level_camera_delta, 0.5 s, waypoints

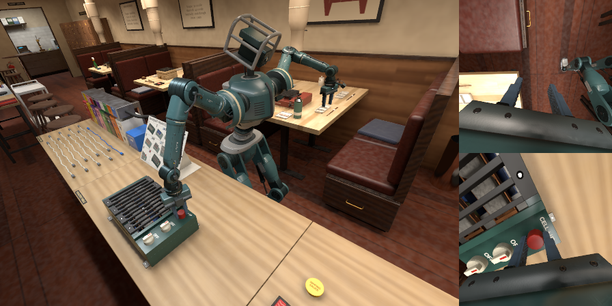R -269 703 663, 0 100 -1, 86 0 51, 31. L 590 592 1435, 0 100 1, -85 0 -52, 52. Base. Camera 814, -5 54 84, 100 9 0

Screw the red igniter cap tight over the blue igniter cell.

R500500500500500500515 B500500500
